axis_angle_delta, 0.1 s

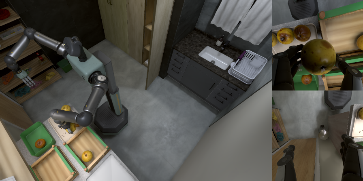R 505 -453 1212, 0 0 -100, 0 100 0, 126, tips 0 -75 145, 23 74 147, 0 74 147, -23 74 147. L 486 198 1104, 0 -2 -100, 26 97 -2, 84, tips 0 53 145, 23 -46 147, 0 -50 146, -23 -42 147. Base. Camera 367 916 2427, -38 -37 -85, -70 71 0

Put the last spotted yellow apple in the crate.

right position: 0.0 0.0 0.0
left position: -1.2 5.3 0.1; rotation: 0.81 0.59 -0.04 0.2; gripper: 7.0; thumb: 0.0 -1.3 0.0; index: 0.0 0.7 0.0; middle: 0.0 0.7 0.0; ring: 0.0 0.7 0.0
base: 0.0 0.0 0.0
